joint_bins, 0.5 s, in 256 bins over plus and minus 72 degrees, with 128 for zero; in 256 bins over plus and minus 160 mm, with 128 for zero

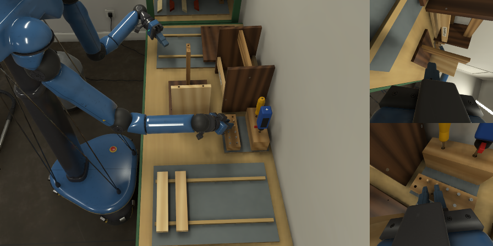R joints 3 29 66 34 -58 -47, 745 -143 67, 62 44 -65, 59 -81 0, 17. L joints 47 2 106 73 -104 15, 458 319 144, 59 -73 -35, 22 -27 94, 0. Torso joints 715. Base. Camera 526 -1026 1278, 1 59 -80, 100 -2 0

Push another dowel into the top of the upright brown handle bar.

128 128 127 129 129 127 0 128 128 128 128 128 128 0 128 128 128 128
